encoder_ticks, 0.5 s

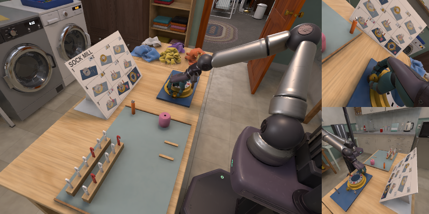R joints 85 52 69 110 -61 24 5, 502 -204 50, 1 0 -100, 99 11 1, 20, tips 15 28 124, 24 63 125, 6 63 125, -10 43 56, -22 42 51. Torso joints 532. Base. Camera 286 516 624, 28 -69 -67, -90 -43 7
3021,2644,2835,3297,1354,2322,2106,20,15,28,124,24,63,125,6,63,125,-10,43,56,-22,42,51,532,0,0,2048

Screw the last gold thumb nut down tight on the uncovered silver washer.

2991,2604,2791,3312,1321,2280,2156,5,15,35,122,23,59,124,6,59,124,-10,43,56,-22,42,50,532,0,0,2048
